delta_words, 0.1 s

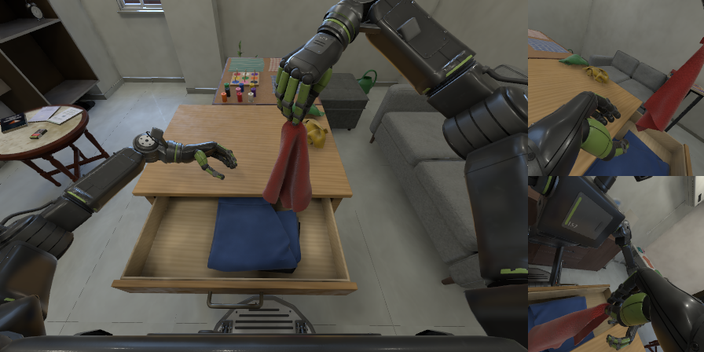R 63 220 337, -24 96 -13, -65 -25 -71, 0, tips 19 36 125, 22 51 126, 5 48 126, -13 47 122, -27 49 109. L -112 438 391, 73 49 -47, -58 8 -81, 40, tips 15 -20 125, 21 -74 126, 4 -75 125, -12 -75 122, -28 -77 109. Base. Head 0 50. Camera 1336, 0 77 64, 100 0 0

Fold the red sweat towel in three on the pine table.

R right 0t501540480i497477489m500490494r500501500l500500500 L away 1 tipaway 1 cw 2 tipleft 1 open 1t500500500i500500500m500500500r500500500l500500500 B500500500
